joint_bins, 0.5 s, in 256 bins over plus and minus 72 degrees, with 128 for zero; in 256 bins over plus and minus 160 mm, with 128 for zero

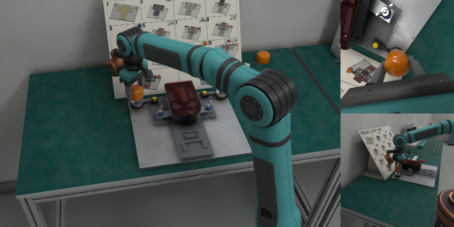R joints -29 12 93 0 75 -12, 677 349 92, -1 0 -100, -67 74 0, 59. Base. Camera -447 483 1035, 71 -17 -68, -23 -97 1

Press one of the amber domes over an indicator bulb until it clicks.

128 128 129 128 127 128 113 128 128 128
